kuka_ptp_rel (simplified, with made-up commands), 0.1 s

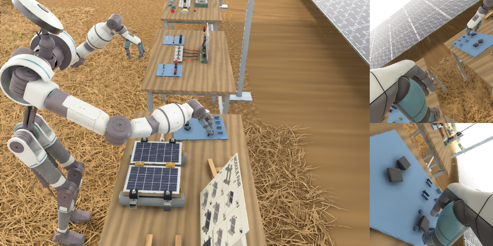R joints 84 15 -67 58 73 -45 -60, 950 52 47, 49 -6 -87, 11 99 0, 26, tips 21 26 154, 22 91 155, 8 54 93. L joints 4 56 49 133 69 -97 14, 444 524 290, 0 1 -100, -100 0 0, 40, tips 21 -28 153, 33 -89 155, 9 -88 155. Torso joints 504. Base. Camera 801 -1632 1232, 0 83 -56, 100 2 2

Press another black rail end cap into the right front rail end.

R: PTP_REL {A1 -0.29, A2 -0.23, A3 0.06, A4 -0.53, A5 0.07, A6 0.31, A7 -0.50}
R: GRIP(25.9)
L: GRIP(39.7)
